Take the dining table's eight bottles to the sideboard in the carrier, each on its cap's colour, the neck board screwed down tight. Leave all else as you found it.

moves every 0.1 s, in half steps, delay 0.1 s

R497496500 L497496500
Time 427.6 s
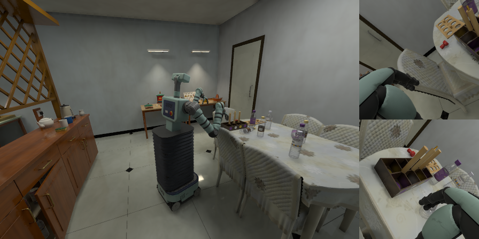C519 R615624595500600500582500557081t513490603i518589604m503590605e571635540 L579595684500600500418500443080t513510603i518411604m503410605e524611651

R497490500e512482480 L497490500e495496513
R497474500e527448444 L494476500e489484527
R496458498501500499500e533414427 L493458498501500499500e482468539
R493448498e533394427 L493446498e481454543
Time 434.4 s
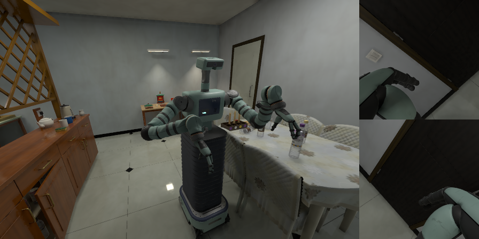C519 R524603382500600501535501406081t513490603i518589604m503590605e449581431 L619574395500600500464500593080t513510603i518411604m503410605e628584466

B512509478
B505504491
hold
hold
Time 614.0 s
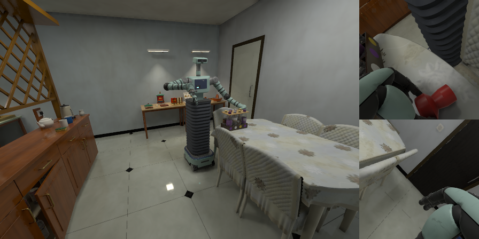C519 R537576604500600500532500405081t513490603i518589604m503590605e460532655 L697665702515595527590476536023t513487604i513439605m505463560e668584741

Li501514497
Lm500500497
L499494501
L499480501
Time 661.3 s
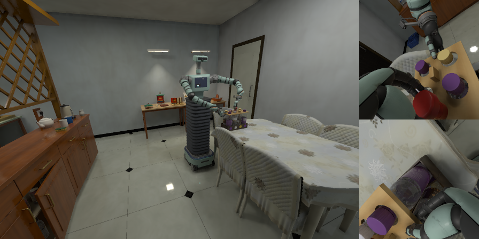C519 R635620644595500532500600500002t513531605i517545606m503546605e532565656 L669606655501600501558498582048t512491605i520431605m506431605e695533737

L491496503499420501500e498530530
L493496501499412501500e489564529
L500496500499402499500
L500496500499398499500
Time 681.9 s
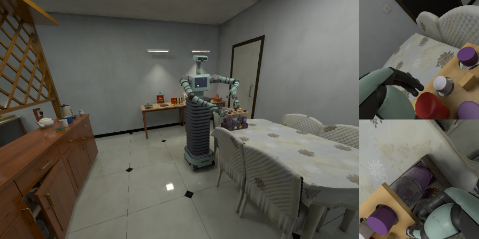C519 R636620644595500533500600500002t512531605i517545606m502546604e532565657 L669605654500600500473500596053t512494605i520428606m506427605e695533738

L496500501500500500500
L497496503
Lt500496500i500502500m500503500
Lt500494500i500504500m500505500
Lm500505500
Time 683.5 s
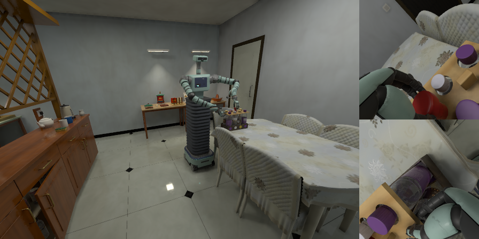C519 R636620644595500533500600500002t512531605i517545606m502546605e532565657 L668606654500600501473500596032t512482604i519438605m504438605e695535738

hold
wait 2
L499496501500514500500e503484497
L499496501500528500500
L499496501500532500500
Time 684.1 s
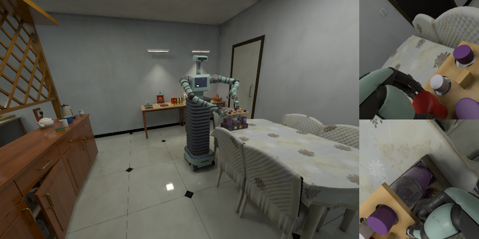C519 R636620644595500533500600500002t512531605i517545606m502546605e532564657 L668606654500600501480499598032t514482604i519437605m503438605e695533737

L496496501500532500500
L496496501500532500500
L494496503499530501500t497460481i499525492m502520492
L493496501499520501500
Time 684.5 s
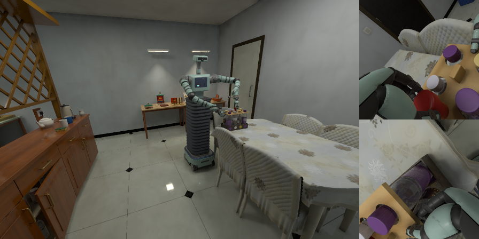C519 R635620644595500533500600500002t512531605i517545606m502546604e532565656 L669606654500600501504499600031t521482604i518437605m502440605e696529738

hold
Lt492460481
hold
L491496503500500500500t490460481i500525492
L491498503500490500500
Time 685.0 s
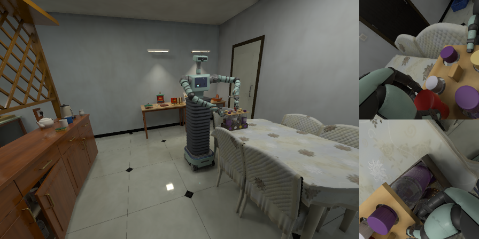C519 R635620644595500533500600500002t512531605i517545606m502546604e531565656 L669606654500600500509500600030t521482604i517437605m502441605e696528737

L493498504500476500500t489460480
L493496504500470500500
L494498503501470501500t491460481
L497498503501482501500
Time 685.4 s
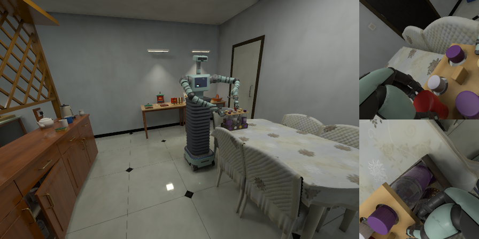C519 R635620644595500533500600500002t512531605i517545606m502546604e532565657 L668606654500600500492500600031t515482604i519437605m503439605e696531738

hold
Lt496461481i499524492m501522490
hold
Rt503521491i499483492m501495498
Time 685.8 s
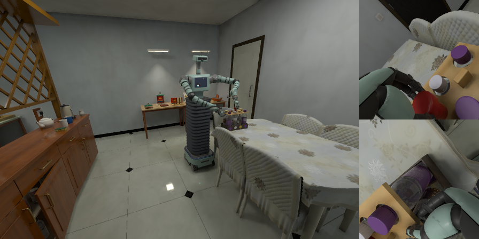C519 R635620644595500533500600500002t512531605i517545606m502546604e532564657 L668606654500600500483500599032t512482604i520438605m503438605e695532738

Rt501508498i500494498m500498499 L499496501i496522493
Rt500499500i500501500m500501500
Rt500499500i500501500m500501500
Rt500498500i500501500m500502500
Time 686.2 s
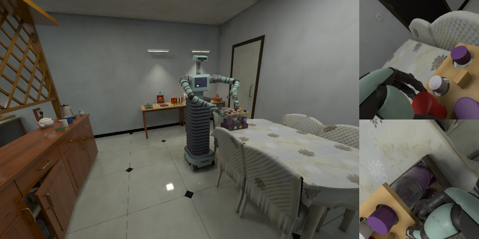C519 R635620644595500533500600500005t512530605i518546606m502547605e532564657 L668606654500600500483500599031t510482604i522439605m502438605e695532738

Rt500498499i500502499m500502499
Rt500495500i500506499m500505500
Rt501491499i500513498m500511500
Ri500511500m501509501 Lt502460482m502524490
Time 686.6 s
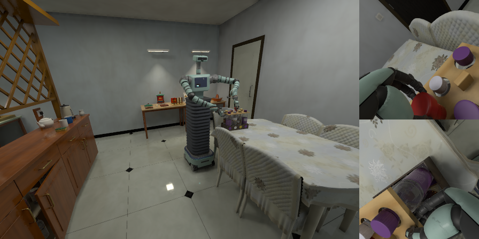C519 R636620644595500532500600500010t512527605i517549606m502550604e532564657 L669606654500600500483500599031t508482604i521440605m502438605e695532738

Rt501495500i500506500
hold
Ri500499500
Rt500501500
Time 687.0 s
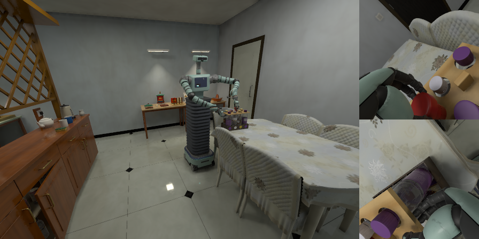C519 R635620644595500532500600500027t513519604i517559605m503559605e532564657 L669606654500600500483500599031t507483604i521440605m503438605e695532738

Rt500501500
Lt504460482m502523490
hold
hold
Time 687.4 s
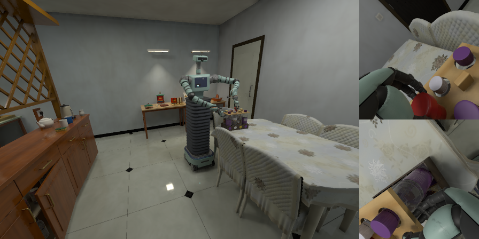C519 R635620644595500532500600500026t513520605i517558605m503559605e532564657 L669606654500600500483500599031t507483604i521440605m503438605e695532738

hold
R494496500 Lt504459482i496521493m499522491
R483496497
R466496494
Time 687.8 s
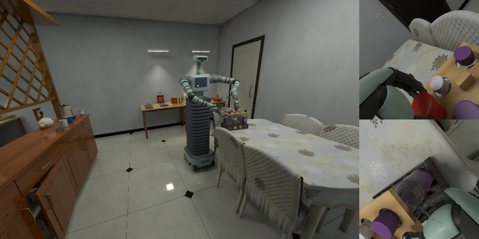C519 R635620644595500532500600500026t513520605i517558605m503559605e531564656 L669606654500600500483500599031t508483604i521440605m505438605e695532738

R447496487 Lt506459481m500523490
R434490480
R437464480
R447438485
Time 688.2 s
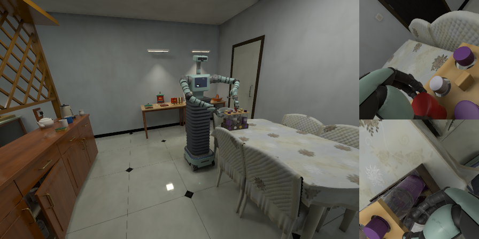C519 R625619641595500532500600500026t513520605i517558605m503559605e521564653 L668606654500600500484500599031t508483604i521440605m504438605e695532738

R461428491 Lt507459481
R475430494
R484444498
R489462500
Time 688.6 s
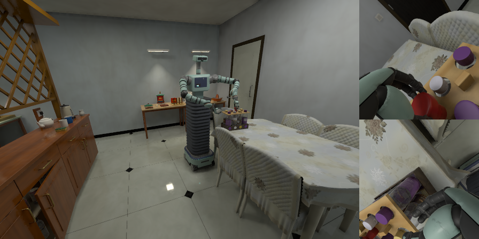C519 R617605637595500532500600500026t513520605i517558605m503559605e509555646 L669606654500600500484500599031t508483604i521440605m504438605e695532738

R493478501 Lt508459481i496522493
hold
hold
hold
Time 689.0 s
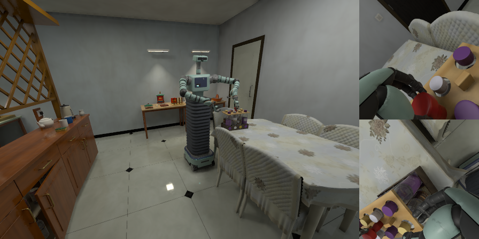C519 R615601637595500532500600500026t513520605i517558605m503559605e507552644 L669606654500600500484500599031t509483604i521440605m504438605e695532738

R494494500499498499500
R486482494487494493500
R469458482468484487500 Lt509459481
R446432466444472479500e440498507
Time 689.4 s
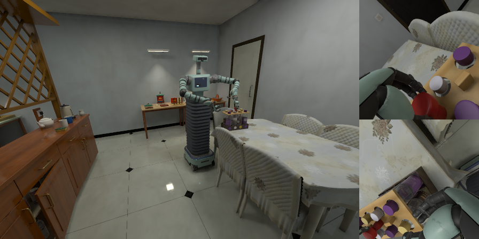C519 R614599637594499534502600496026t513520605i517558605m503559605e505552645 L669606654500600500484500599031t509483604i521440605m504438605e695532738

R418412454419462475500e416500516
R388400444393456478500e398494526
R363394437372452487500e386484534
R344394438360450504500e386476543
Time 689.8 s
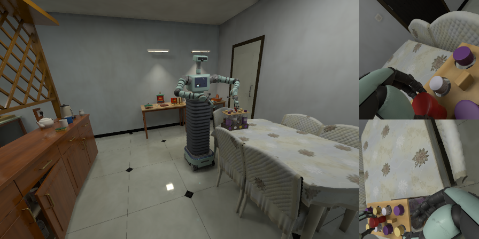C519 R597582627582513556525579444026t513520605i517558605m503559605e487550647 L669606654500600500485500599031t509483604i521440605m504438605e695532738

R334398442354452523500e390466550
R338402452358454539500e403456551 Lt510458481i496522492
R355406464371460551500e420452549
R380416473394468554500e440454541
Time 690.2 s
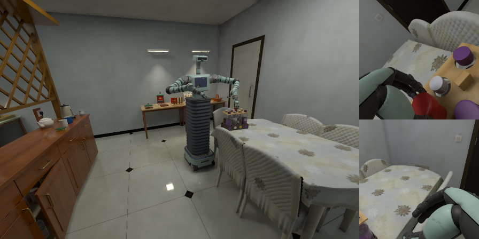C519 R561562613555578530550498413026t513520605i517558605m503559605e463542658 L668606654500600500485500599031t509483604i520440605m504438605e695532738

R413432484421476548500e460464530
R448456492454486533500e480480517
R477480497481494515500e490490507
hold
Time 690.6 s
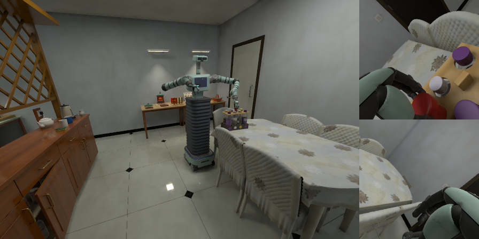C519 R540548607522596481571471436026t513520605i517558605m503559605e452534665 L668606654500600500485500599032t510483604i519440605m504438605e695532738

hold
hold
L497486503
L497474503
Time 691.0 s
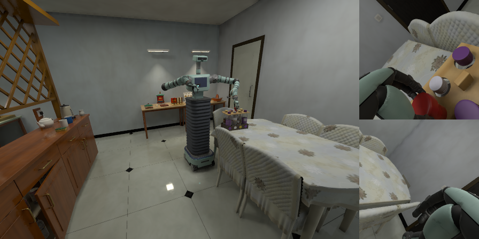C519 R540548607522596481571471436026t513520605i517558605m503559605e452534665 L668606654500600501485499599032t510483604i519440605m504438605e695532738

L499462501
L499458501
L496448501499500499500
L497442503
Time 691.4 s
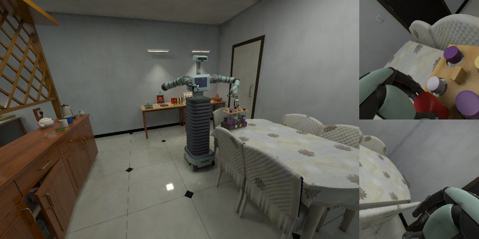C519 R540548607522596481571471436026t513520605i517558605m503559605e452533665 L668600654500600501484499599031t517484605i518439605m503440605e696529739

R496496504 L497432503
L499420501t501458480m501520491
L499410501
L496408501
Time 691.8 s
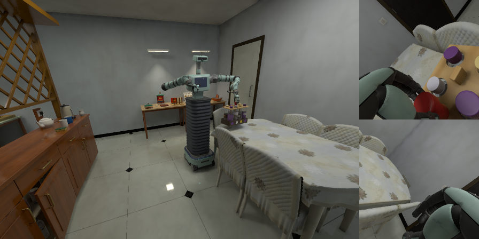C519 R540548607522596481571471436026t513520605i517558605m503559605e452533665 L668586654500600500484500599031t517484605i518439605m503440605e697521740

L496406501t500458480i499522493
L493406501
L484410498
L475414494t500458480m501521490e495466486
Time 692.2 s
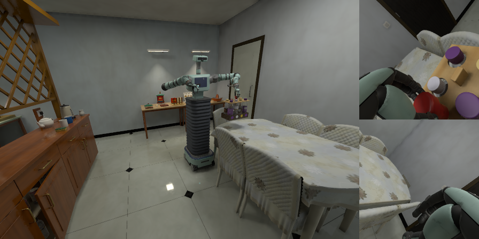C519 R540548607522596481571471436026t513520605i517558605m503559605e452533665 L667567654500600500484500599031t515483604i518439605m504439605e697512742

L459422489e494472473
R497498503 L445434486e491482459
L437452483e487490446
L434468480e486496442
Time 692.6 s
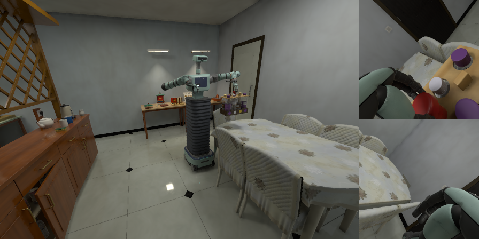C519 R540548607522596481571471436026t513520605i517558605m503559605e452533665 L658553650500600500484500599031t510483604i519439605m504438605e696506737

L445480486e487500452
L462486492e489500466
L482490498e493498481
L494490503e496500490
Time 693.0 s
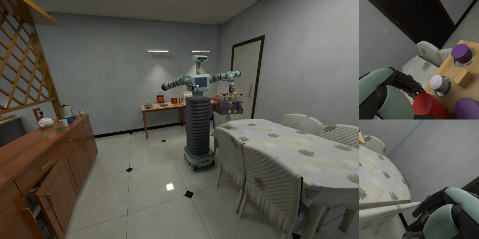C519 R540548607522596481571471436026t513520605i517558605m503559605e452533665 L648551647500600500484500599031t509483604i519439605m504438605e694506727

L500490506e499498499
Le497496497
hold
hold
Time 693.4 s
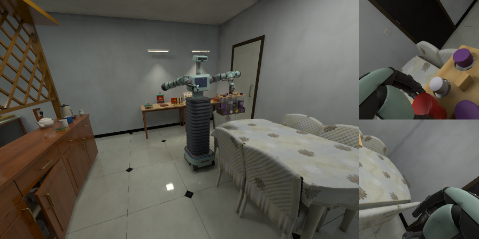C519 R540548607522596481571471436026t513520605i517558605m503559605e452534665 L648552647500600500484500599031t509483604i519439605m504438605e693506727

Lt507459481i498522492
hold
hold
B501498496
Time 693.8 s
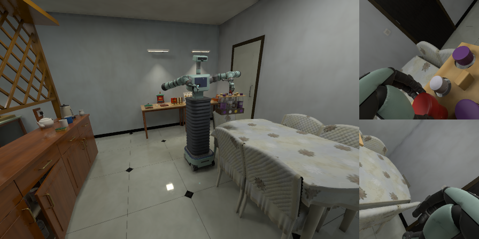C519 R540548607522596481571471436026t513520605i517558605m503559605e452533665 L648551647500600500484500599031t510483604i519439605m505438605e693506727

B505492486
B509483473
B513475461
B517469450
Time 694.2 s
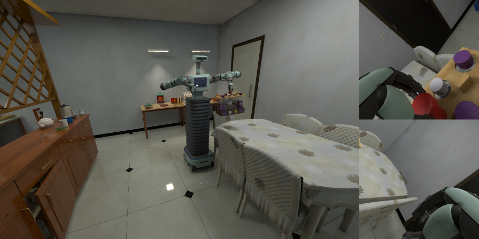C519 R527547605520596479566471431026t513520605i517558605m503559605e442533668 L637552636499600500492500600031t510483604i519439605m505438605e687506710

Lt508459481 B519463440
B521458433
B522455429
B523455427
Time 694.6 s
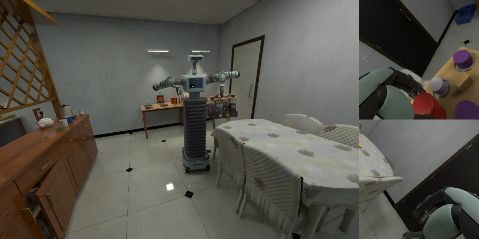C519 R490548599516596476553471420026t513520605i517558605m503559605e422533677 L604552611500600501510499600031t511483604i519439605m505438605e671506682

B522455428
B521457431
B519461437
B518466445
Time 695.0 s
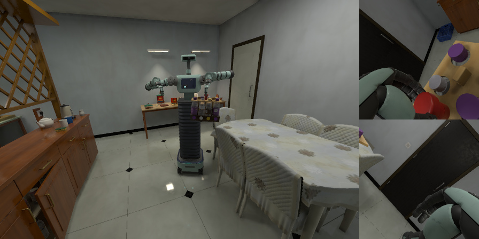C519 R445548604511596473534471411026t513520605i517558605m503559605e396533694 L559551591500600500531500595032t513483604i519439605m505439605e641506646

B515472455
B511479466
B506488479
B503496492
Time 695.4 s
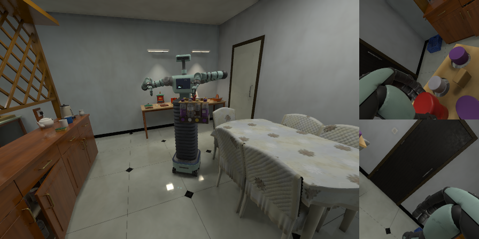C519 R419548611508596472523471407026t513520605i517558605m503559605e382533709 L531551584501600500543500590032t513483604i519439605m505439605e617506626

B504499494
Lt503458480 B510498487
B517497476
B523495466
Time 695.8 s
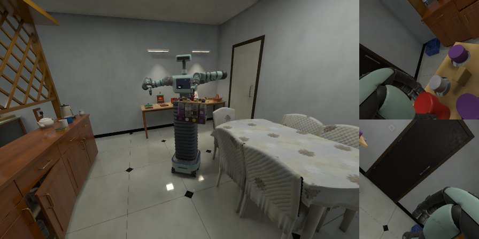C519 R417547614506596471520470407026t513520605i517558605m503559605e379533711 L528551583500600500546500589031t513483604i519439605m505439605e612506620

B529494457
B535492449
B539490442
L497490506500500500500 B543489436
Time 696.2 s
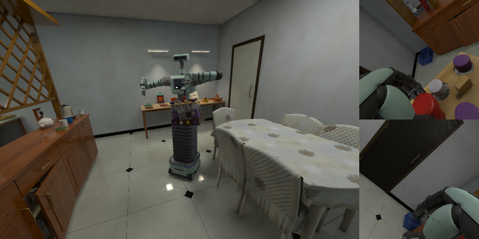C519 R396548614502596471506471404026t513520605i517558605m503559605e375533717 L501552567500600500558499581031t511483604i519439605m505438605e593506596

L501488510 B547489431
B549488427
B551487424
B553486422
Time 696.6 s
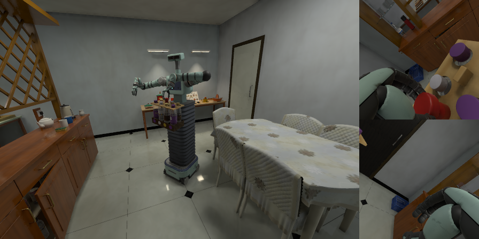C519 R368548624496596471485471406026t513520605i517558605m503559605e369533728 L460551556500600501574500567031t511483604i519439605m505439605e557506564

B553486421
B552486422
B551487424
B549488428
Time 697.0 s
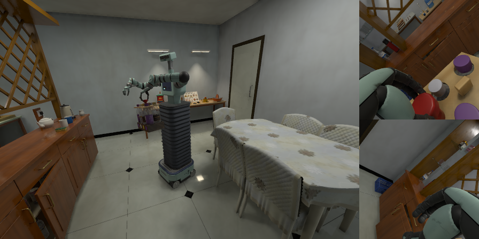C519 R335548643488596474460471413026t513520605i517558605m503559605e365533745 L406552552501600500590499544031t510483604i519440605m505438605e496506533

B546488432
B543489437
B538491444
B533493452
